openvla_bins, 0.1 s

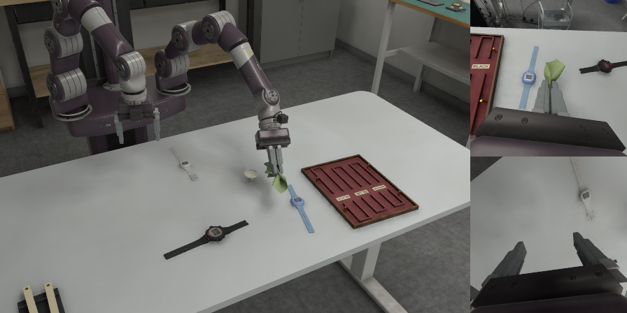R -282 -59 1340, -1 83 56, 98 -9 15, 94. L 124 41 1336, 13 97 -23, -98 9 -16, 6. Base. Camera 869, 1 -83 -56

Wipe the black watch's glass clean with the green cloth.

128 128 128 128 128 128 255 128 128 128 128 128 128 20 128 128 128
